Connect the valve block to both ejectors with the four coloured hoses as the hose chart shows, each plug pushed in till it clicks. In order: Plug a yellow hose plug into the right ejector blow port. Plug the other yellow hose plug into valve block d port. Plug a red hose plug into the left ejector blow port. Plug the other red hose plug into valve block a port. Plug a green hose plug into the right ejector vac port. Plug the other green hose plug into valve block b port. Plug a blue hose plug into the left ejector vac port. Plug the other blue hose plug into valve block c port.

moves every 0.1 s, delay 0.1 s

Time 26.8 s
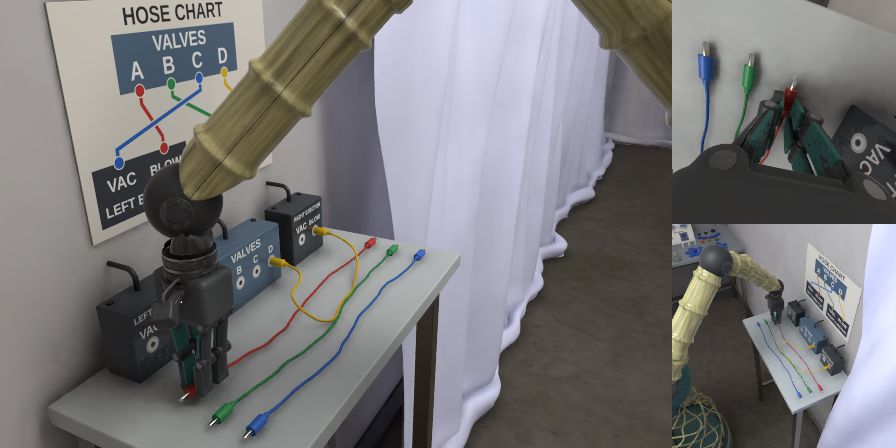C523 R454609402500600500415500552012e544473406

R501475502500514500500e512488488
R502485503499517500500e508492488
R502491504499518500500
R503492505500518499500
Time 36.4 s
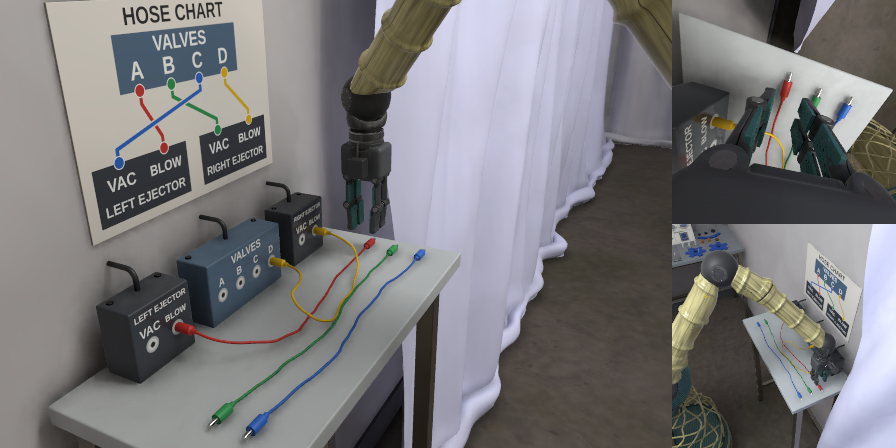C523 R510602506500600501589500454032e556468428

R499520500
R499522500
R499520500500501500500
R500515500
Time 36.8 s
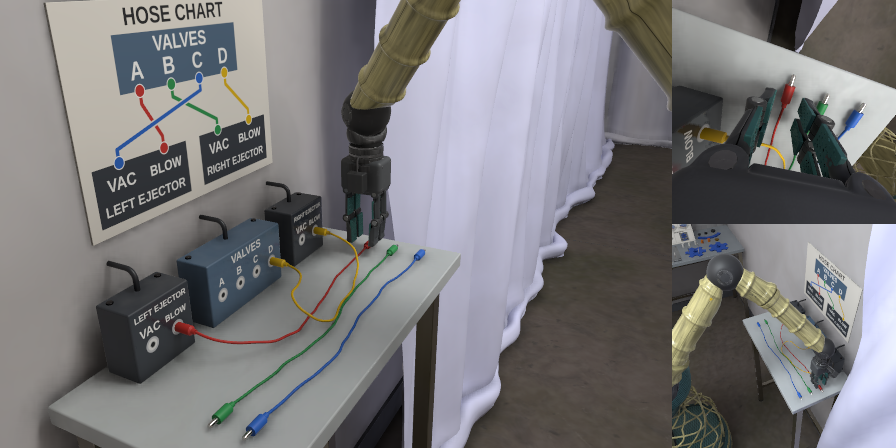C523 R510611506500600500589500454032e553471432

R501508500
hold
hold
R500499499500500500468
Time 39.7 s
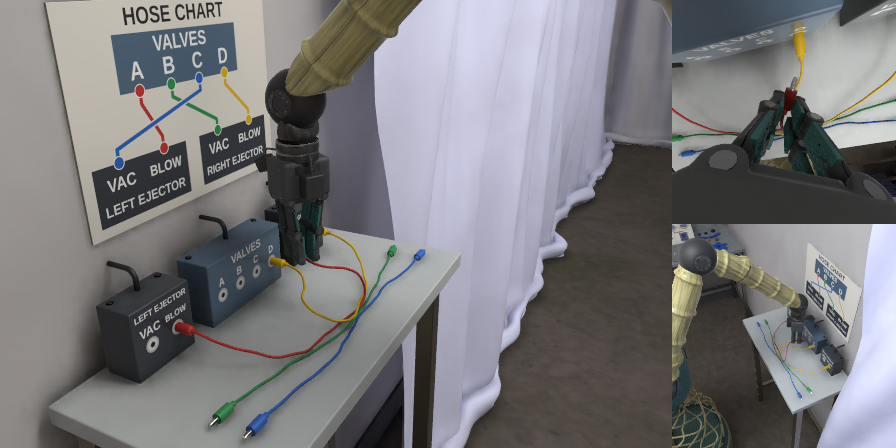C523 R481595452499600500580500560012e562460411

R482511466499482500500
R482512468500483501500
R482511474500484501500
R483510483500486500500
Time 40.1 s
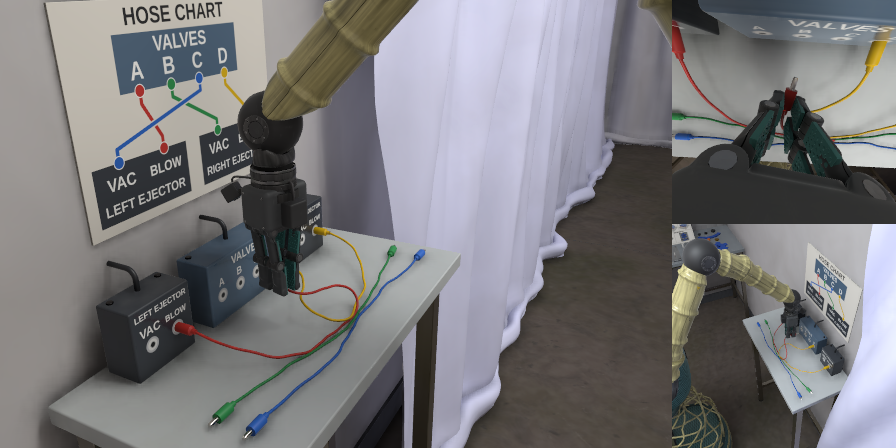C523 R473600439499600500561500579012e557463410

R484509493499489500500
R485509500499491501500
R487507503500493501500
R490505504500495500500
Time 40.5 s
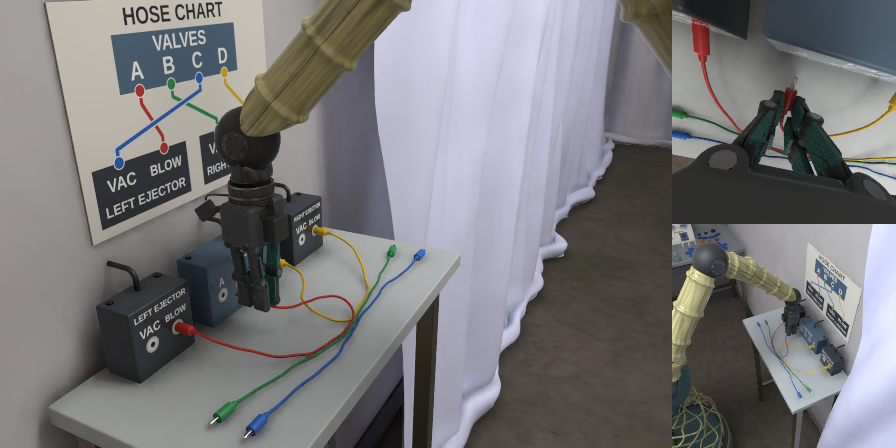C523 R466604437500600499549501587012e553467414

R494502503
hold
hold
hold
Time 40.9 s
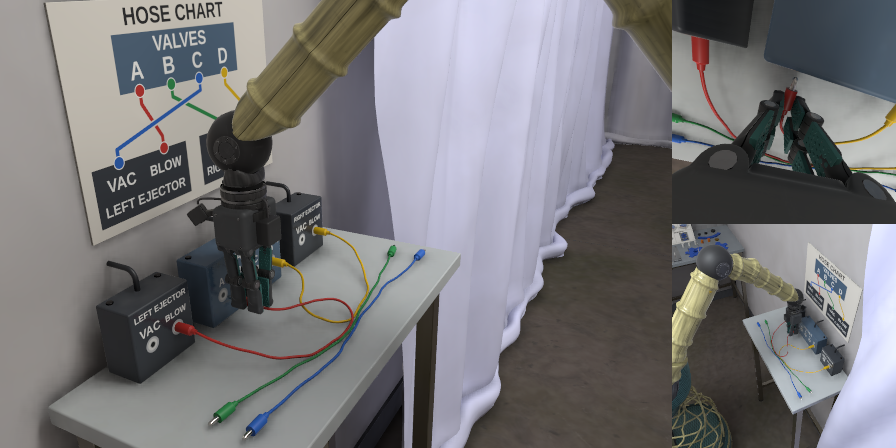C523 R465605438500600499547501588012e551468416

hold
R498500501501500500500
R495500503
R494500503
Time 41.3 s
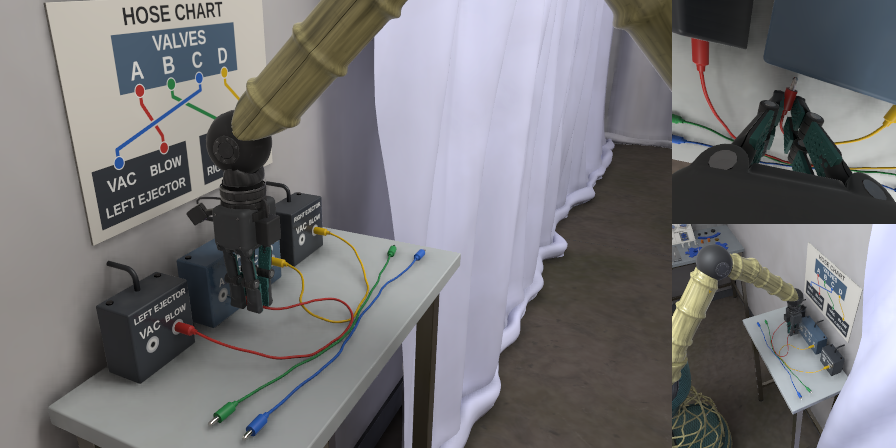C523 R464605439500600500547500588012e551468415

R495501503
R495500503
R495500502
R493500503
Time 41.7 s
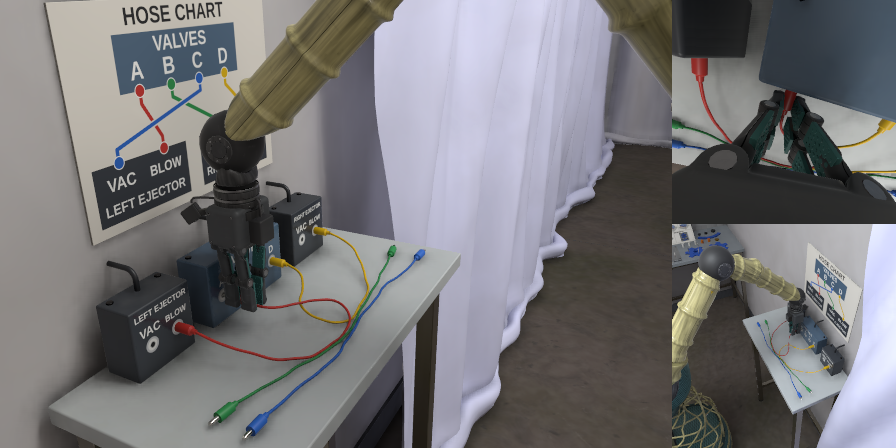C523 R462605440500600500547500588012e549470416

R491499504
R490500505
R491500505
R491500505
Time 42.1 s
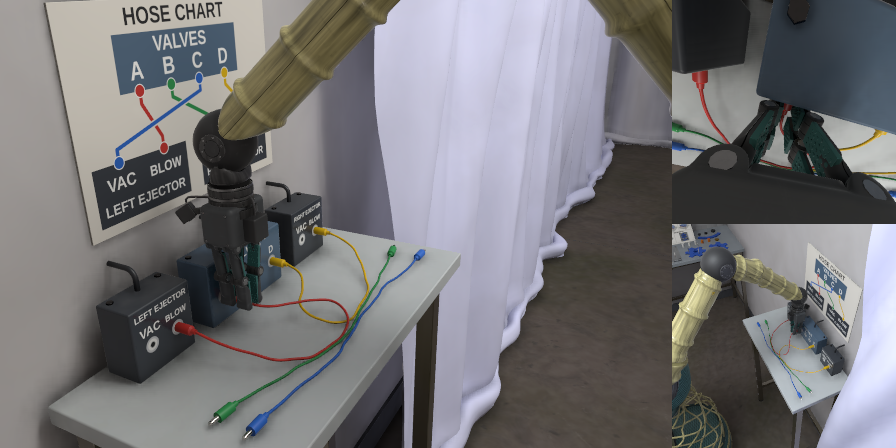C523 R460605441501600499547500588012e548471417

hold
hold
R497500501
R500500499
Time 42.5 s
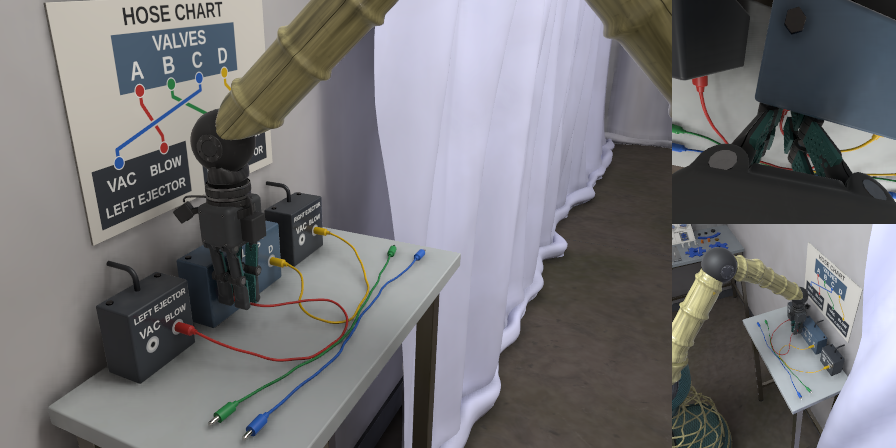C523 R459605441501600499547500588012e548471417

hold
hold
R500499499500499500514
hold
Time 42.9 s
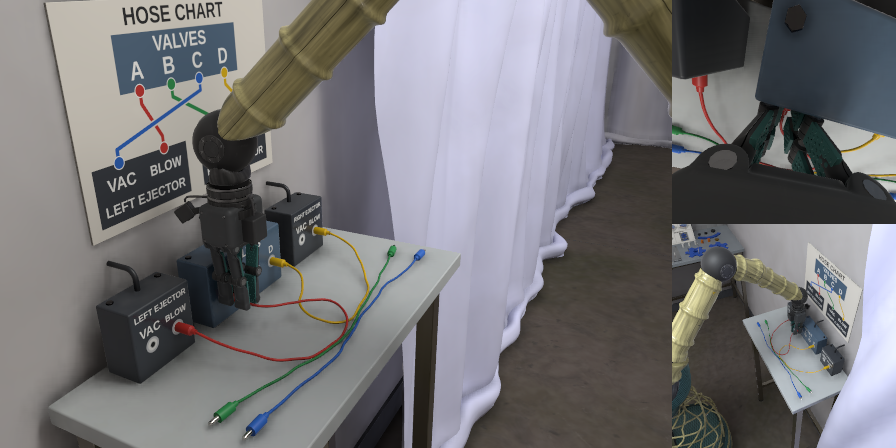C523 R459605441500600500547500588012e548471417

hold
hold
R501499500
R504496498500501500500
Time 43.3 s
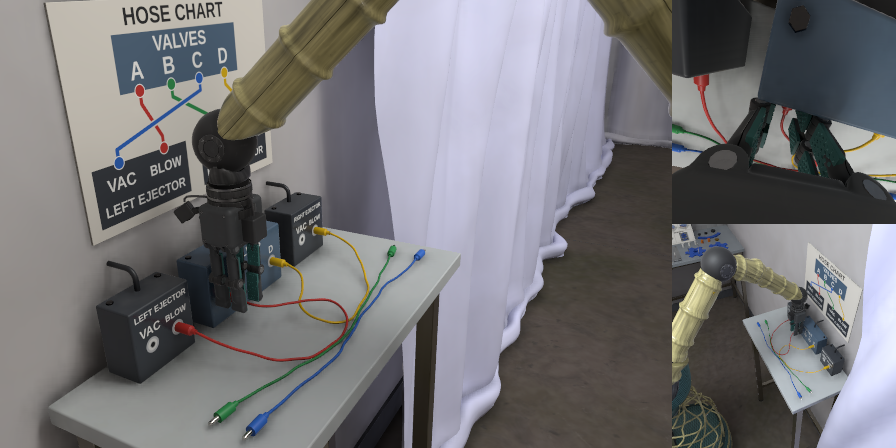C523 R459605441500600500547500588026e548471417

R508490497500502500500
R516484499500505500500
R524482505500510500506
R527486515500514500500
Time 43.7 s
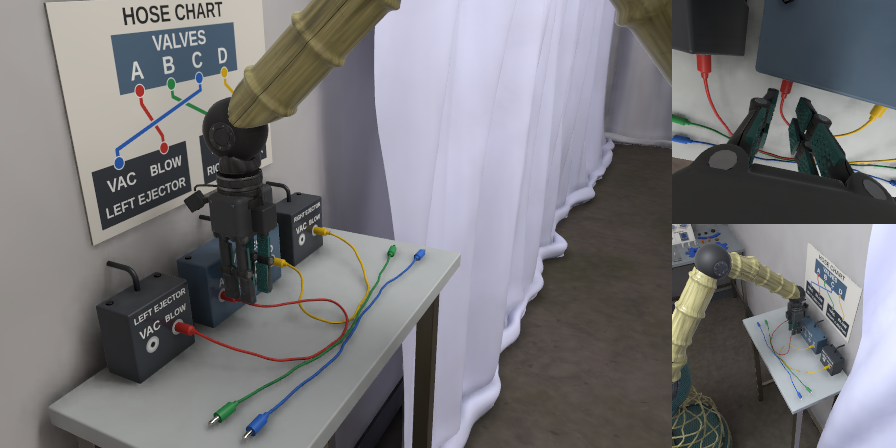C523 R466599441500600500555500584026e555465414

R528492524500516500500
R527496527500518499500
R528495528500518499500
R528495527500518500500
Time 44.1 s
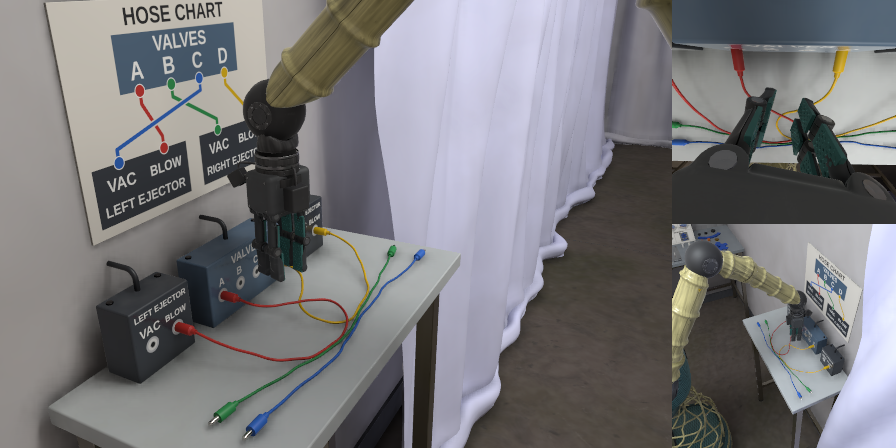C523 R478596453500600500575501567032e561461414

R527496527501518500500
R527499527501517499500
R527500527500518499500
R527501527500518499500
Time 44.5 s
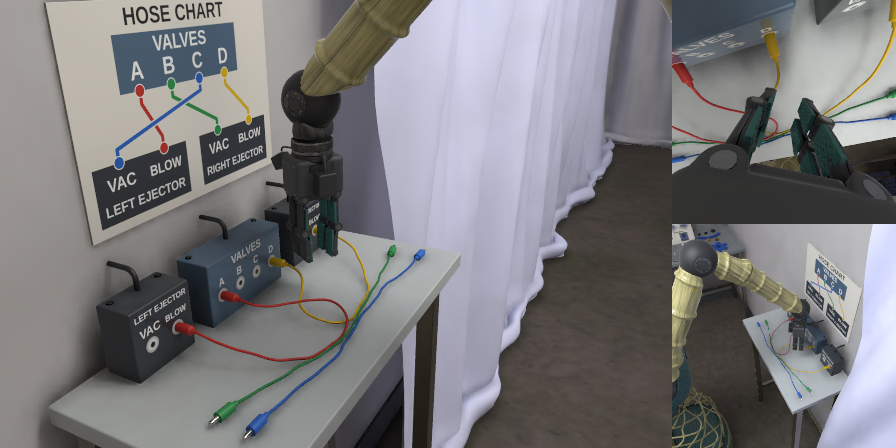C523 R490595465499600500590501544032e566458415

R528502527501518499500
R527503526501518500500
R526505526500518500500
R526506527500518499500
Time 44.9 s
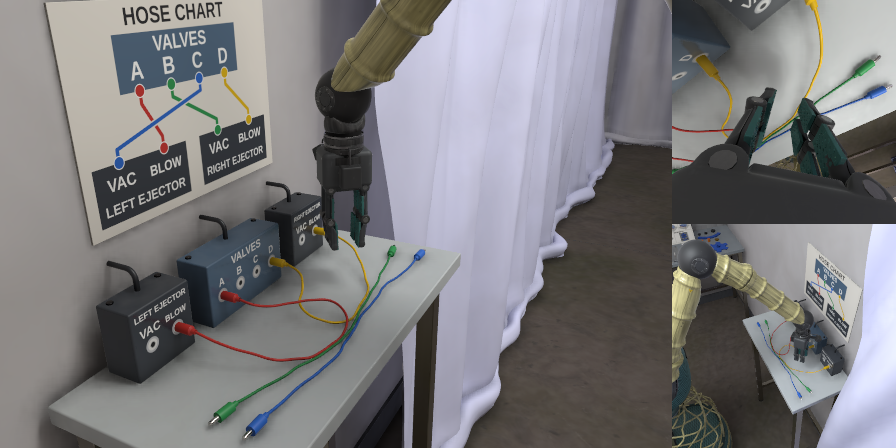C523 R502596477499600500599501517032e567458418

R527508527501518499500
R527508526501518500500
R527507525501517500500
R525507524500516499500
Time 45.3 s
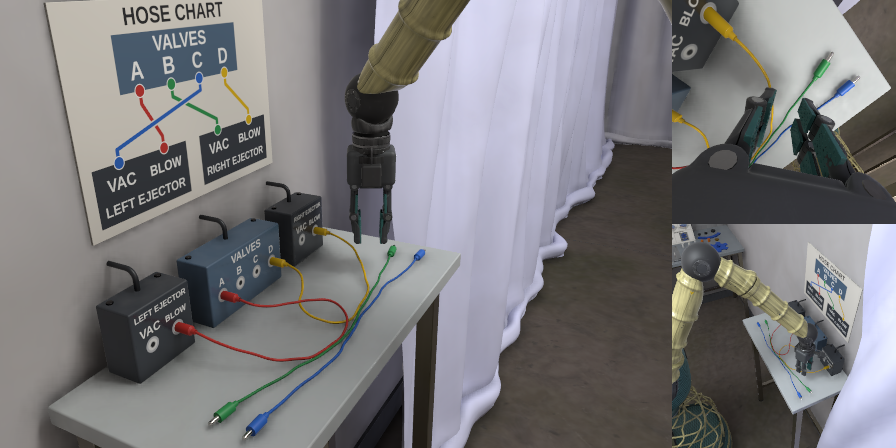C523 R514600489499600501599501489032e567459421

R521507521500514499500
R515505515501510500500
R509502508501506500500
R505500503
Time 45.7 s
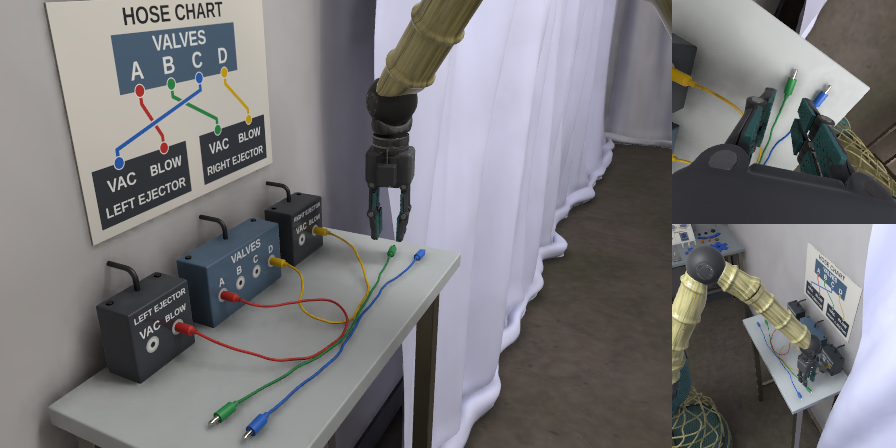C523 R521602496500600501597500474032e567460424

hold
R499500500
hold
R500501500
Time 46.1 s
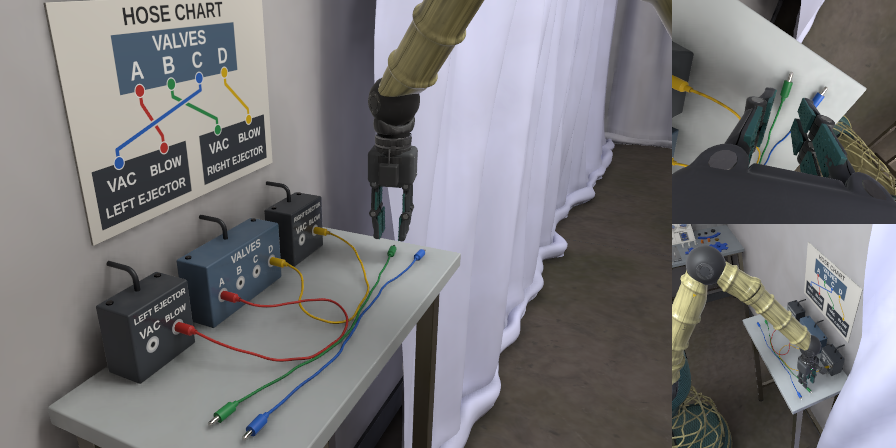C523 R521602496500600501596500473032e566460425

R499506500499501500500
R499513500
R499519500
R499522499
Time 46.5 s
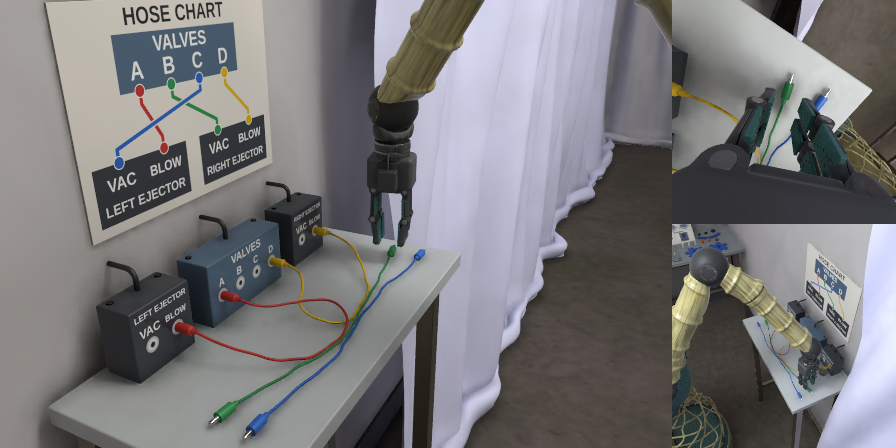C523 R521607497500600500596500472032e564462428

R500519499
R500515500
R500508500
hold
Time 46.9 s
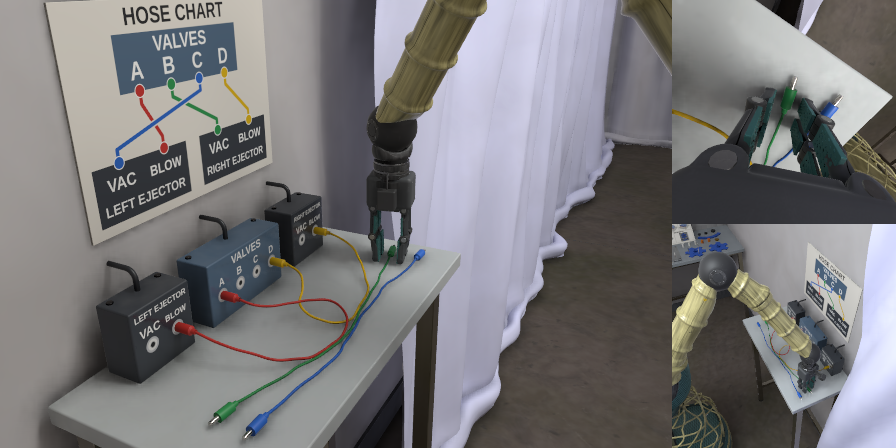C523 R521614497500600500596500472032e562465431

hold
R501499500500500500468
hold
hold
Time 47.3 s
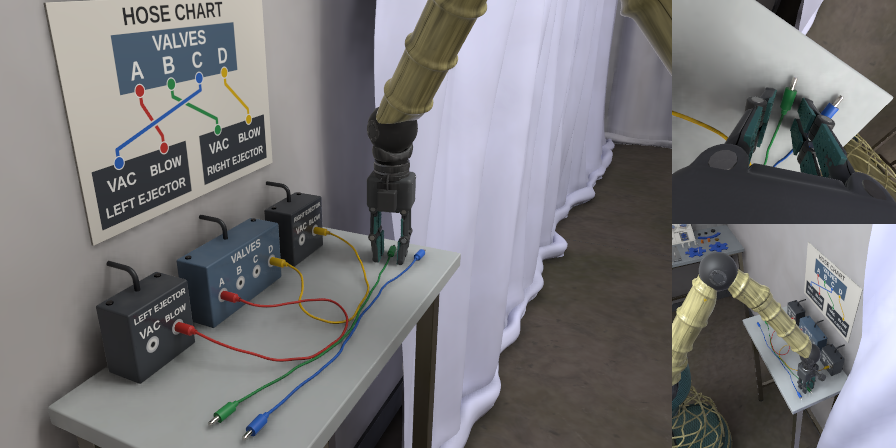C523 R521614497500600500596500472020e562465432

hold
hold
hold
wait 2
R499493499500499500500
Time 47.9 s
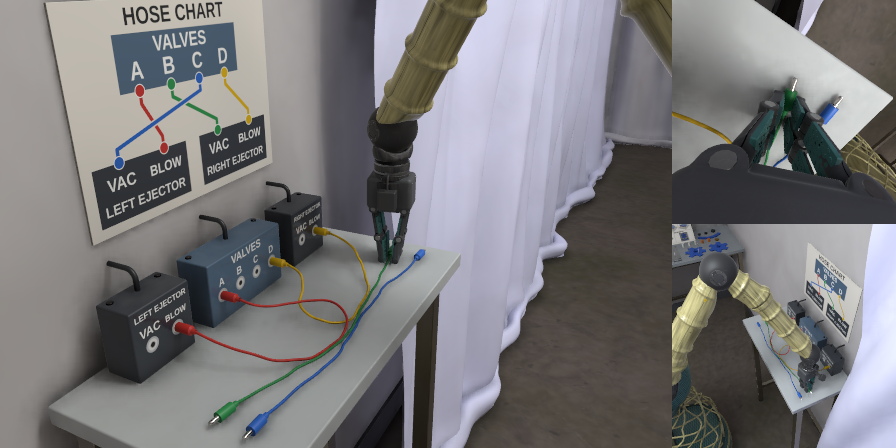C523 R521614497500600500596500472012e562465432

R499485499500497500500
R498475499500494500500
R497469498500490500500
R494475497500486500500
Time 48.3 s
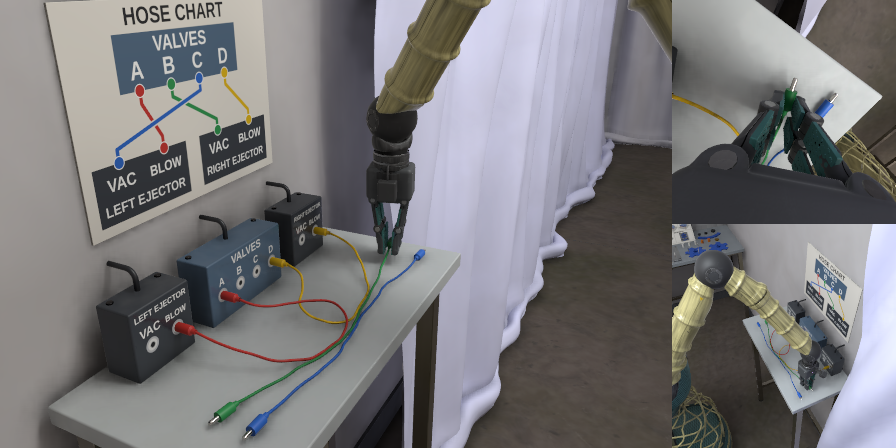C523 R520606496500600500598500479012e567460428

R490484495500483500500
R488491494500482500500
R488493494500481500500
R488495494499481500500
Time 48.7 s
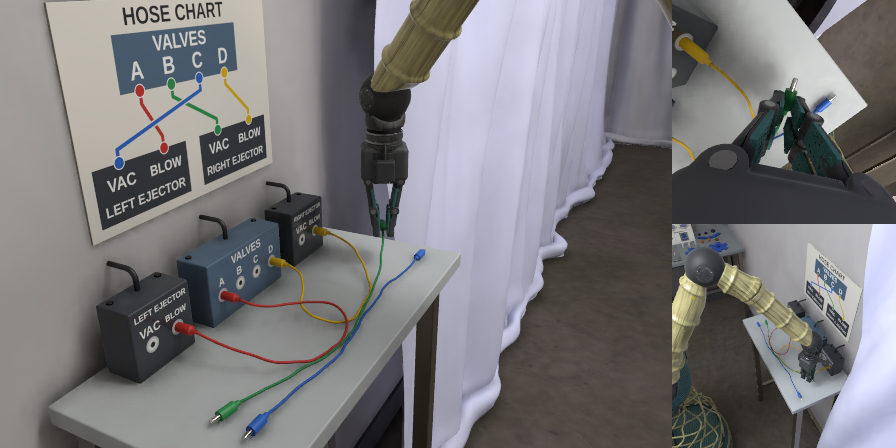C523 R516599494500600500600500505012e571458428

R488497494499481501500
R487499494500481501500
R488500494500482500500
R488502493500482500500
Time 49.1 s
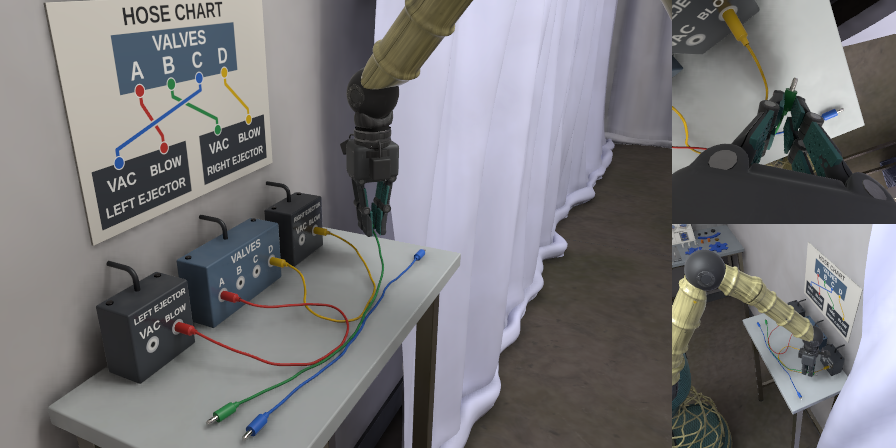C523 R511598492500600500594500534012e573458432

R487503494500481501500
R488503494500481501500
R488502493500482500500
R487502493500482500500
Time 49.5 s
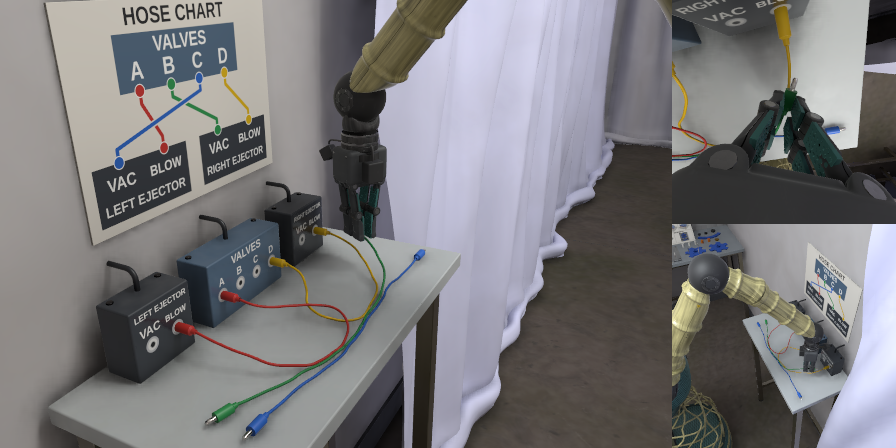C523 R505600489500600500580500560012e574460437

R487503494500481501500
R487504496500482501500
R487504497500484500500
R485505501500487500500
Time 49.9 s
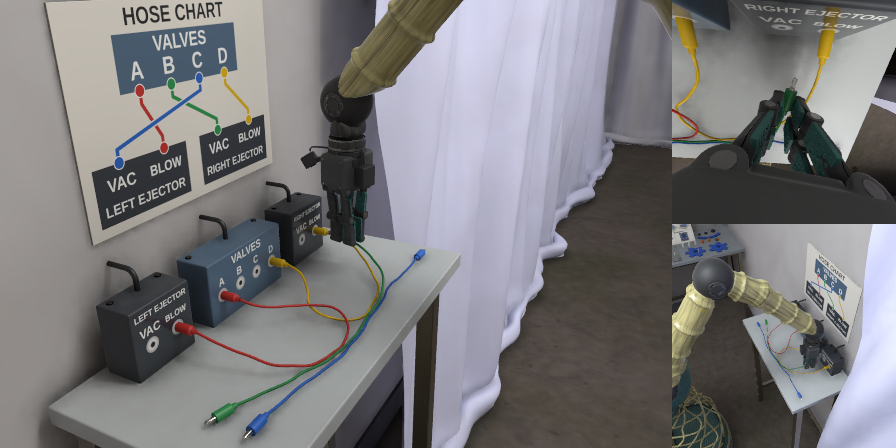C523 R500601487500600500561501579012e574462442

R484507504500490500500
R486508506500493500500
R488506506500495501500
R494503503
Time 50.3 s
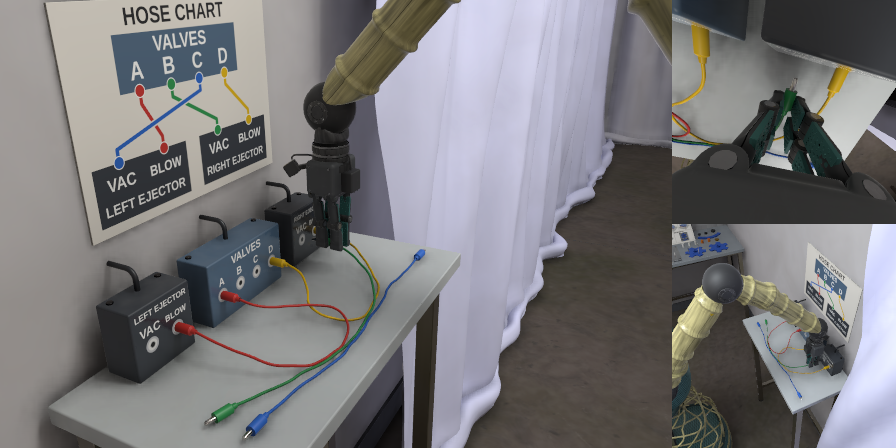C523 R493604489500600499549501587012e570466447

hold
hold
hold
hold
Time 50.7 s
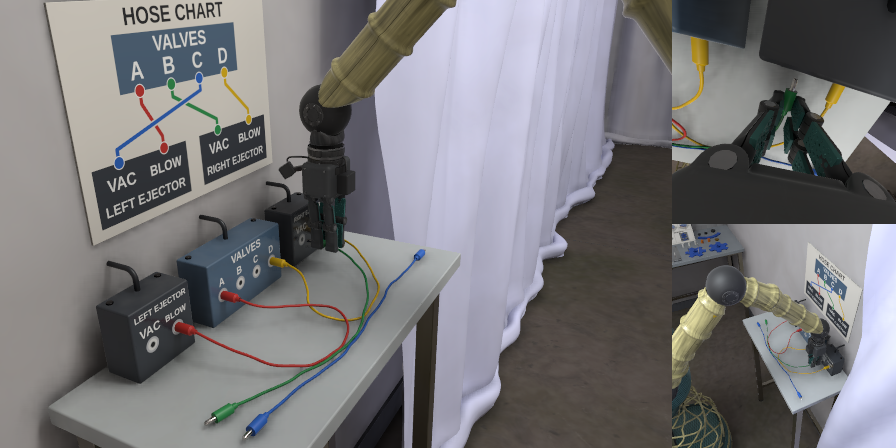C523 R492605489499600499548501588012e570466447

R497500501500499499500
R495500502500498498500
R494500503
R495500503
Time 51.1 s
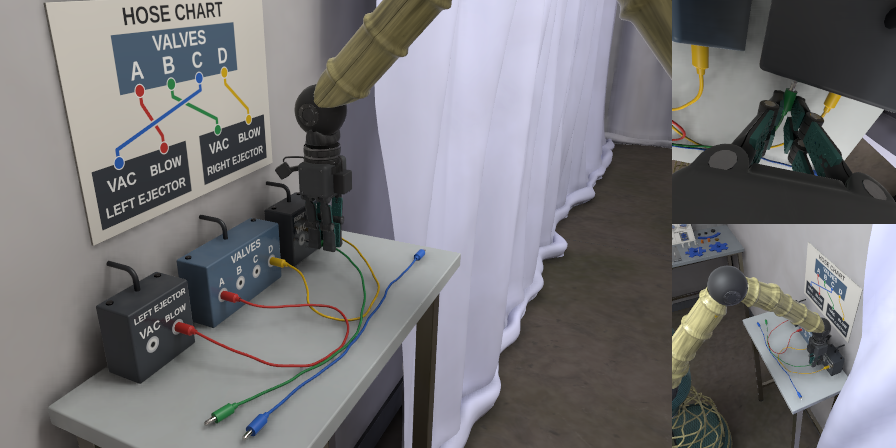C523 R490605490501600499546500589012e568468448

R495500502
R495500502
R493499503
R490500505
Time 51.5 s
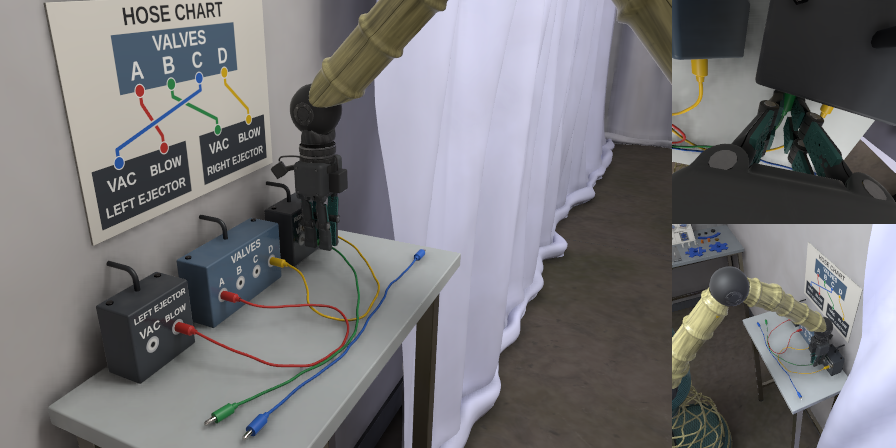C523 R489605491502600499547500588012e567469448

R490500505
R491500504
R491500504
hold
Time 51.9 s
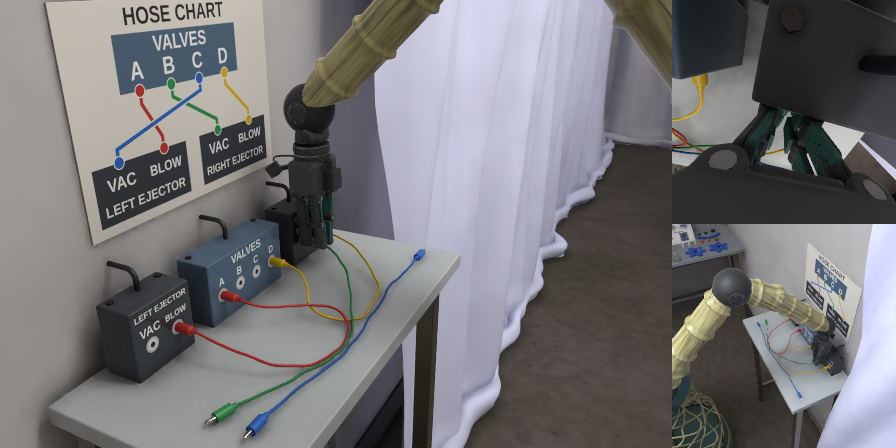C523 R487605492502600499547500588012e565470449

hold
R498500501
R500500499
hold
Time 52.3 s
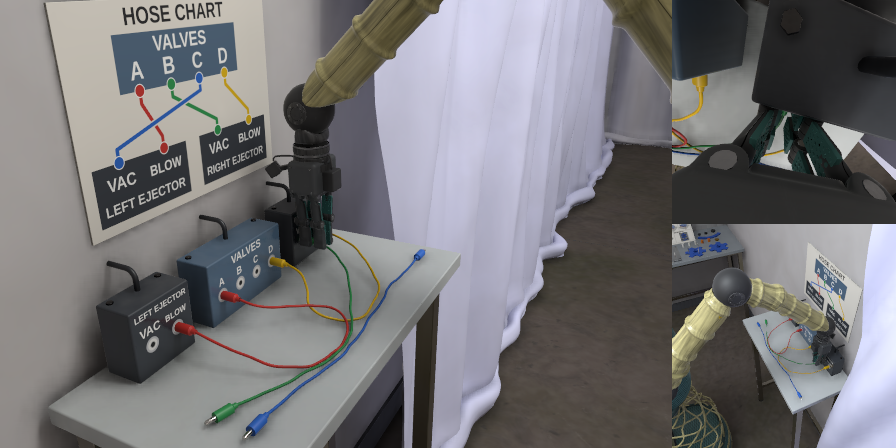C523 R487605492501600499547500588012e566470449

R500500499
hold
hold
R500500499500500500514
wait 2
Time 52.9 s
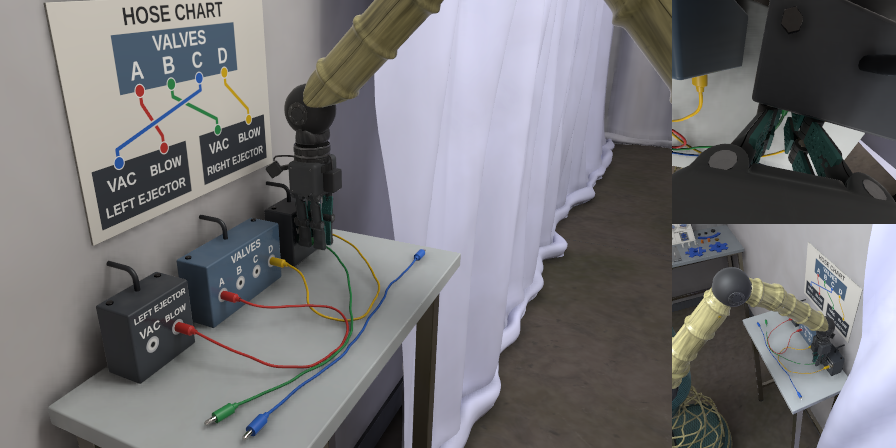C523 R487605492501600500547500588026e566470448

hold
R502497498
R506492496500499500500
R507486488500496500500
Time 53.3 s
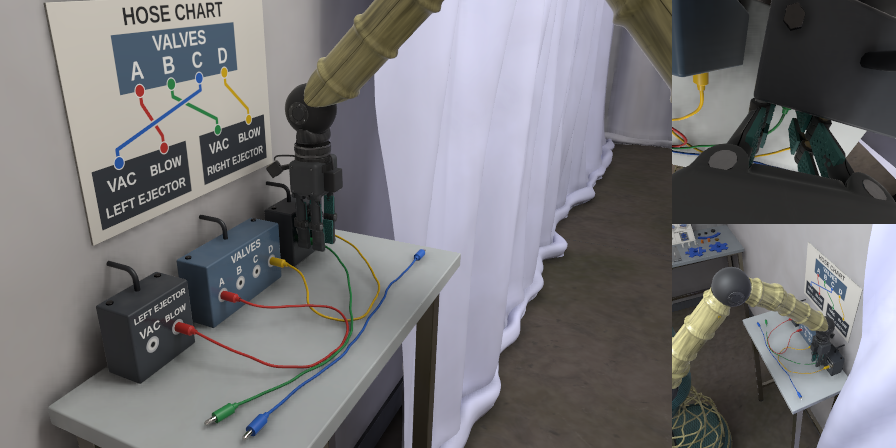C523 R488603491501600499546500589026e567468448

R506481476500492500500
R500483464500487500506
R492488454500483500500
R486493449500482500500
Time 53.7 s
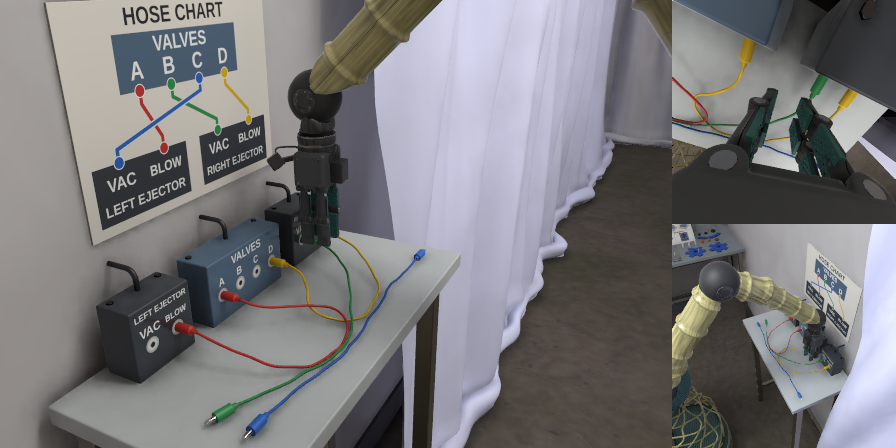C523 R488597477501600500529500596032e572462441

R484495449500481500500
R485496448500481500500
R485496449499481500500
R485498449499481500500
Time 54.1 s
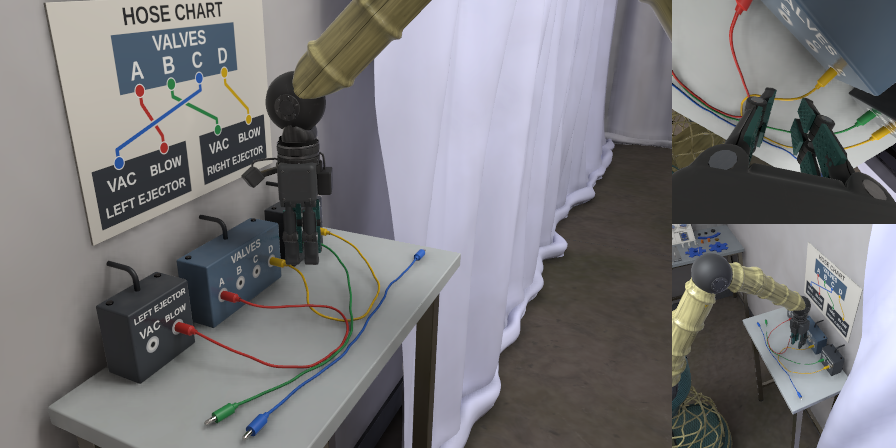C523 R482595454501600501500499600032e570460433

R485500450499481501500
R485501449499481501500
R486503450499482500500
R485505450500481500500
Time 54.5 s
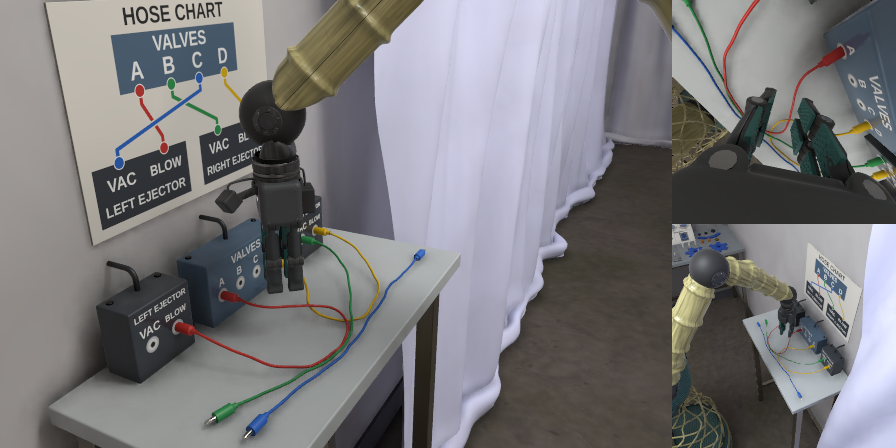C523 R476595434501600501475500597032e568460429

R485507451500481501500
R486508451499482501500
R486509450499481500500
R486509452499482500500
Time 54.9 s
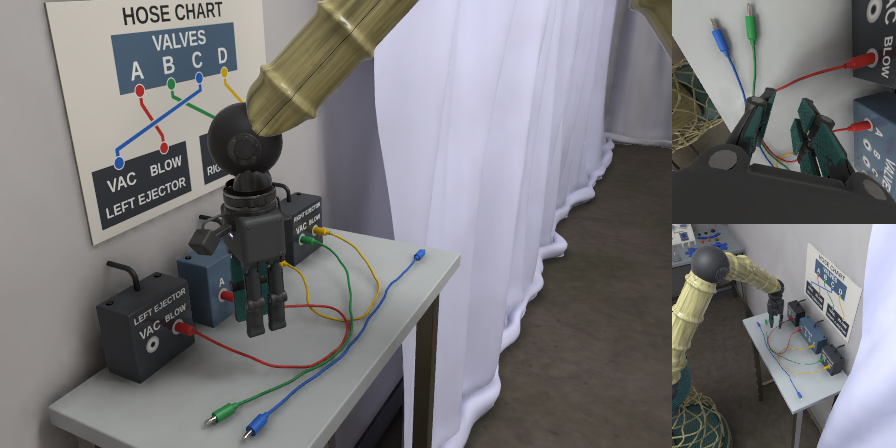C523 R469599410501600501445499584032e559464421

R486508456499484500500
R490506466499487501500
R494504478499491501500
R497502488499495500500
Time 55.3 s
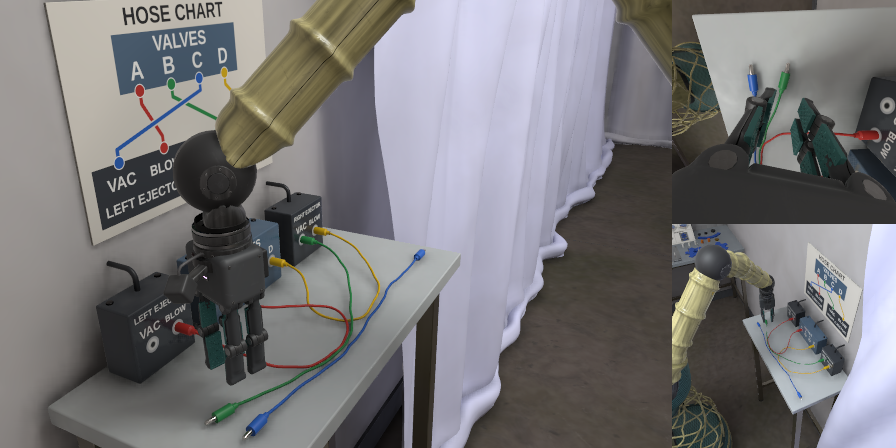C523 R465602395500600501430500572032e554466417

hold
hold
R500499500
hold
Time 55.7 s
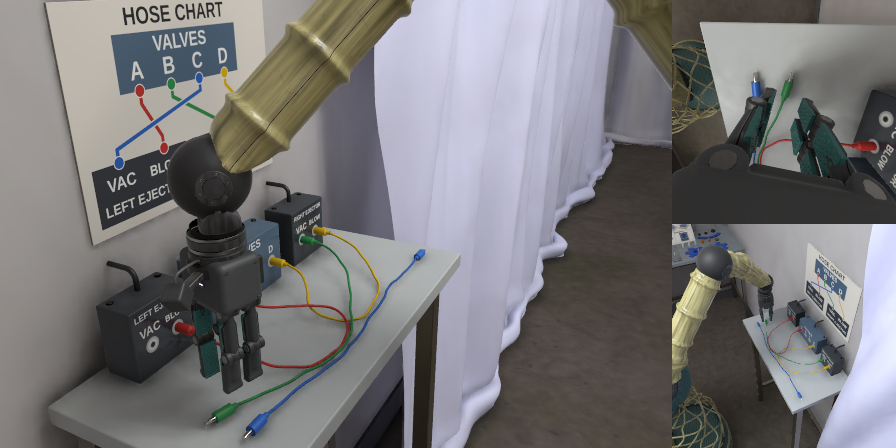C523 R464602393501600500428500570032e553467417

R500502500500500501500
R500506500
R501511499
R501518499
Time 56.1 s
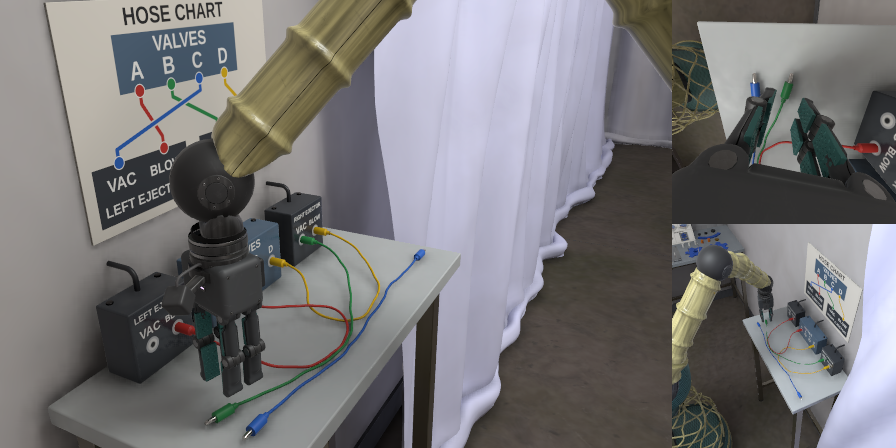C523 R464605393500600500428500570032e551468417

R501520499
R501518500
R501514500
R501511499
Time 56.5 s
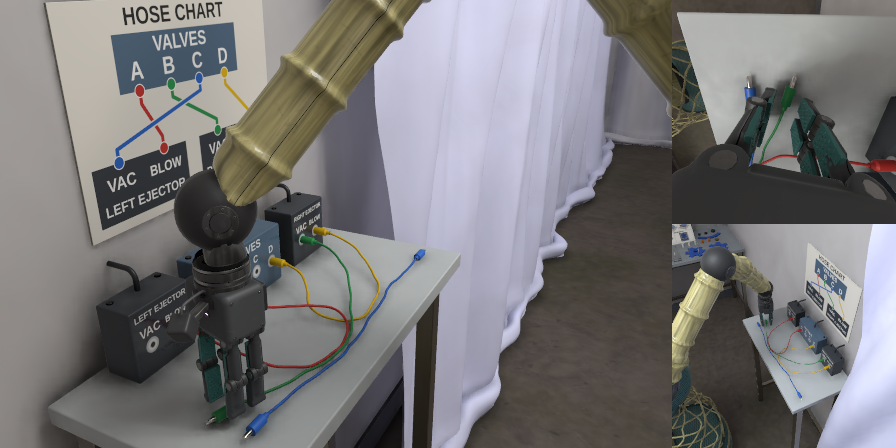C523 R465613393500600500428500570032e547471416

R500507499
R500503500
hold
R500500500501500500468
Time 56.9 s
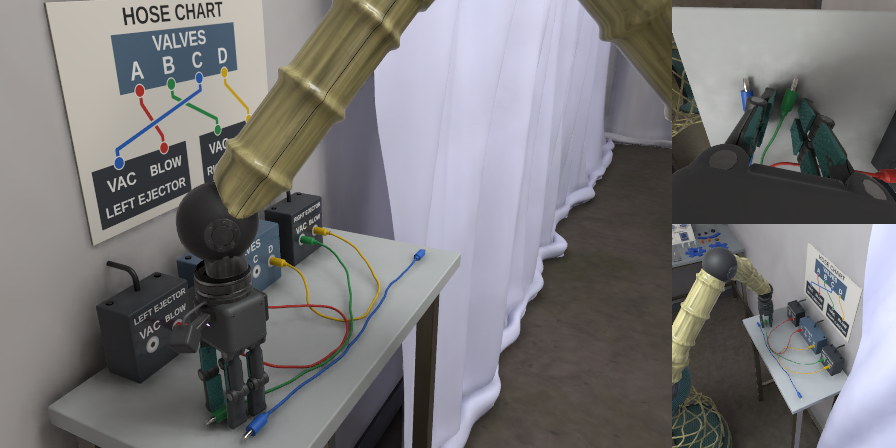C523 R465615393500600500428500570032e546472416

hold
hold
hold
hold
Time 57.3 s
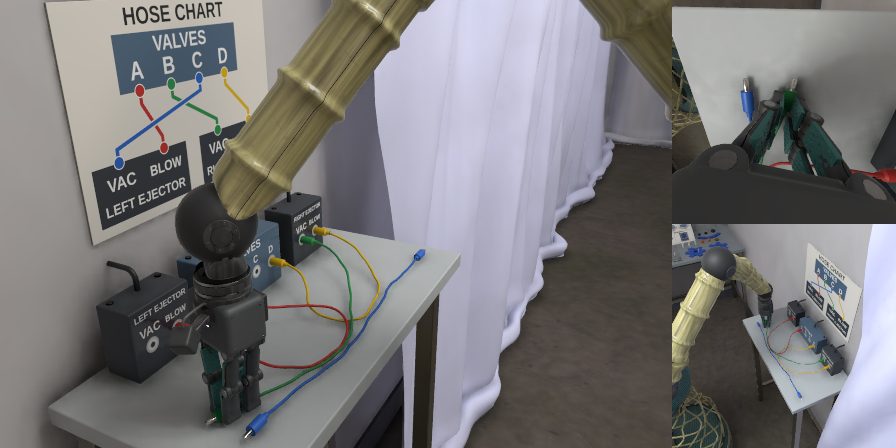C523 R465615393500600501428499570012e546472415

hold
hold
hold
R501493500500501500500
R501486500500503500500
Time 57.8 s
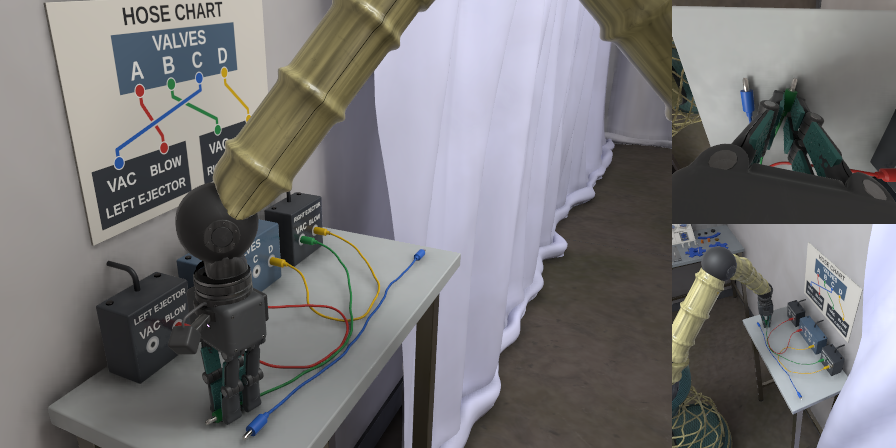C523 R465615393500600501428499570012e546472415

R501475502500506500500
R501467506500508500500
R503467514499512500500
R505472522499516500500
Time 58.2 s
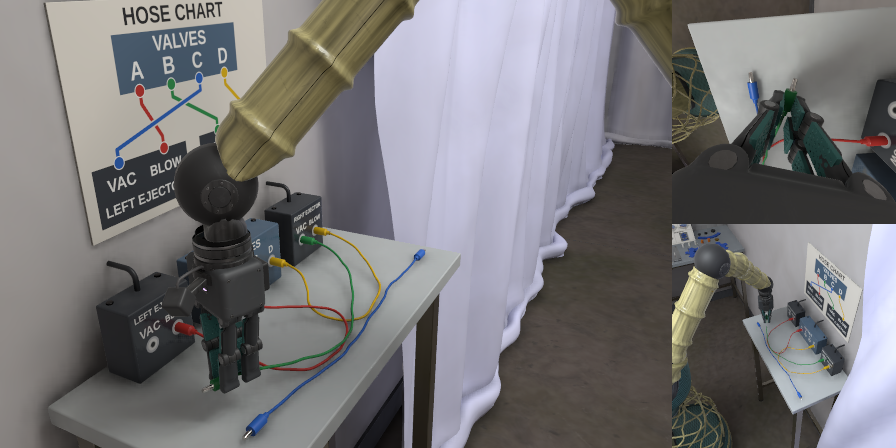C523 R465601396499600500439499579012e555465415

R506477527500518500500
R506481527501518499500
R506486527501518499500
R507492528500518500500
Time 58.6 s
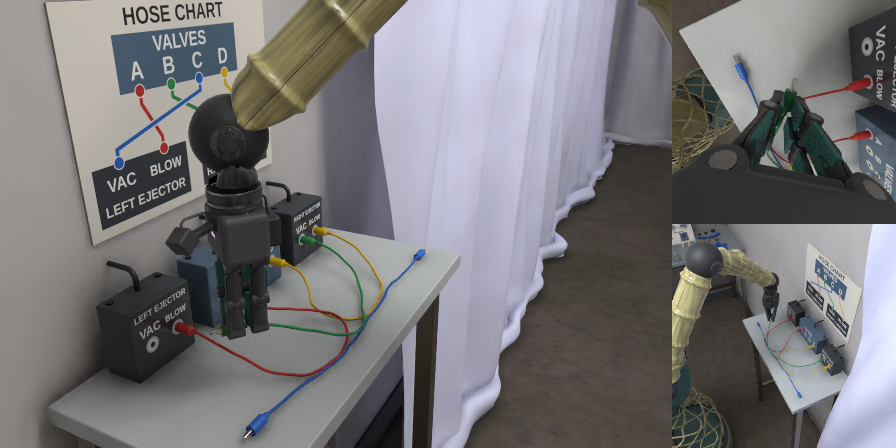C523 R468592408500600501463499593012e562460415

R507500528500518500500
R507504529500518499500
R506507529501518499500
R506509529501518500500
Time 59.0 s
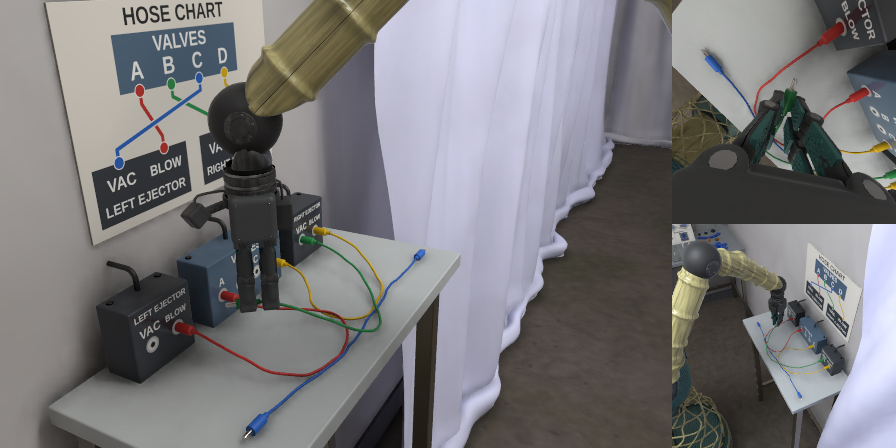C523 R471594421500600500490500600012e563460416

R507510529500518500500
R507509529500518500500
R507509529500518500500
R507509528501517500500
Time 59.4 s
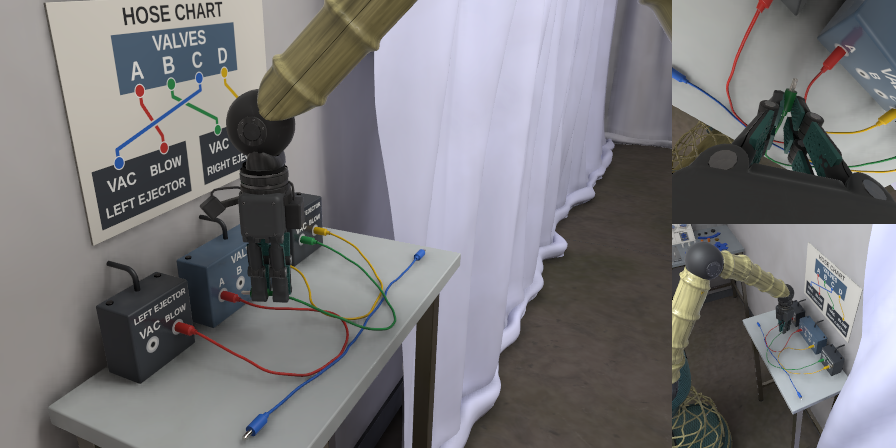C523 R474598434500600500518500598012e562461418

R505510527501516500500
R501510524500515500500
R495509519500513500500
R490508515500510500500
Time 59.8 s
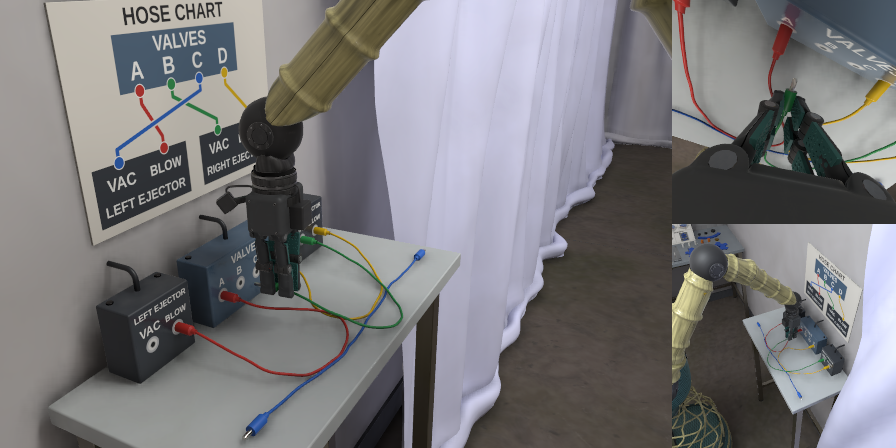C523 R475602444500600500538500593012e560463419

R488507510501507500500
R489506506501505500500
R494503503
hold
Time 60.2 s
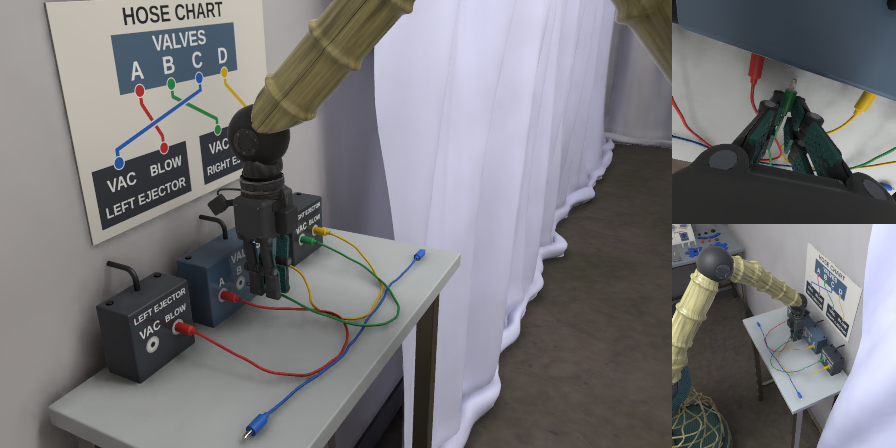C523 R470605448500600501547499588012e554467420

hold
hold
R497500501499500499500
R494500502498500499500
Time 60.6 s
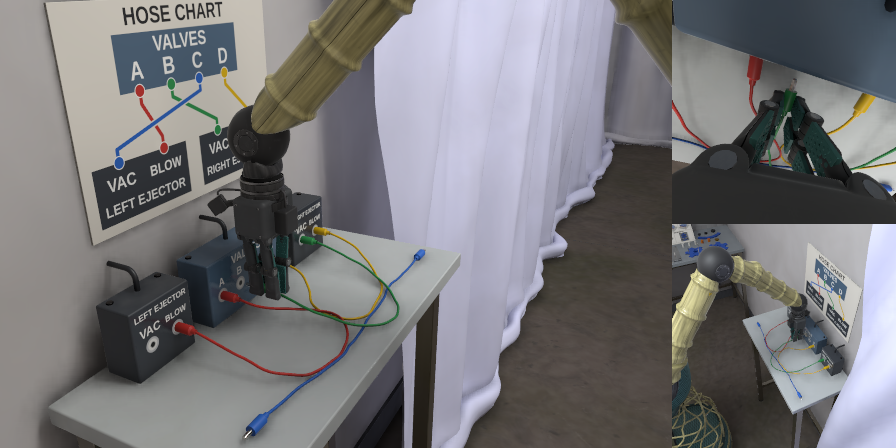C523 R469605448501600500547500588012e554467420

R493500503
R495500503
R495499502
R495499502
